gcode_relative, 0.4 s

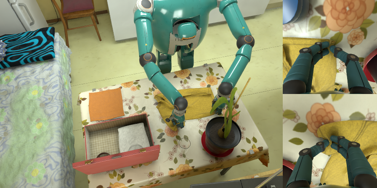R 592 -159 18, 0 -1 -100, -94 -34 0, 3, tips 0 -11 145, 12 9 146, -12 9 146. L 555 99 18, 2 0 -100, 100 -8 2, 0, tips 0 8 146, 12 -9 146, -12 -9 146. Base. Camera 1165 -416 1290, -55 6 -84, 18 98 -5

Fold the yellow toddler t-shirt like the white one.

T1 G91 G1 X-0.7 Y-0.4 Z0.0 A0.0 B0.0 C0.0 S0.0
T1 M100 (thumb) 0.0 4.8 0.3
T1 M100 (index) 0.0 -4.4 0.2
T1 M100 (middle) 0.0 -4.3 0.2
T2 G91 G1 X-0.6 Y0.1 Z-0.1 A0.0 B0.0 C0.0 S0.0
T2 M100 (thumb) 0.0 1.0 0.3
T2 M100 (index) 0.0 4.8 0.4
T2 M100 (middle) 0.0 3.9 0.5
